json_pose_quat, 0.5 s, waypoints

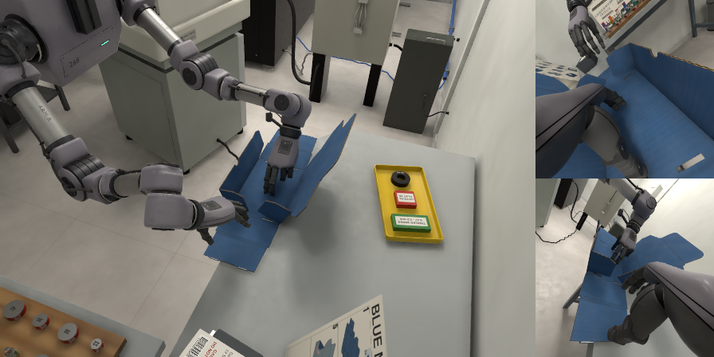R 627 -239 895, 14 12 -98, 30 94 16, 71, tips 15 6 124, 24 90 125, 5 92 125, -15 93 122, -37 89 109. L 645 49 815, 2 -3 -100, -5 100 -3, 96, tips 15 12 122, 26 -105 124, 5 -106 125, -11 -40 66, -27 -38 60. Base. Camera 982 -754 1695, -29 64 -71, 91 42 1
{"right": {"position": [0.627, -0.239, 0.895], "rotation": [0.062, 0.159, 0.983, 0.073], "gripper": 0.071, "thumb": [0.015, 0.006, 0.124], "index": [0.024, 0.090, 0.125], "middle": [0.005, 0.092, 0.125], "ring": [-0.015, 0.093, 0.122], "little": [-0.037, 0.089, 0.109]}, "left": {"position": [0.645, 0.049, 0.815], "rotation": [0.008, -0.025, 1.000, -0.016], "gripper": 0.096, "thumb": [0.015, 0.012, 0.122], "index": [0.026, -0.105, 0.124], "middle": [0.005, -0.106, 0.125], "ring": [-0.011, -0.040, 0.066], "little": [-0.027, -0.038, 0.060]}, "base": [0.000, 0.000, 0.000]}

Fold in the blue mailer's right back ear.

{"right": {"position": [0.651, -0.144, 0.917], "rotation": [0.062, 0.030, 0.997, 0.020], "gripper": 0.045, "thumb": [0.015, 0.017, 0.124], "index": [0.023, 0.076, 0.125], "middle": [0.005, 0.078, 0.125], "ring": [-0.013, 0.077, 0.122], "little": [-0.035, 0.078, 0.109]}, "left": {"position": [0.640, 0.050, 0.804], "rotation": [0.002, -0.028, 1.000, -0.009], "gripper": 0.088, "thumb": [0.016, 0.007, 0.123], "middle": [0.005, -0.098, 0.127], "ring": [-0.011, -0.039, 0.067]}}
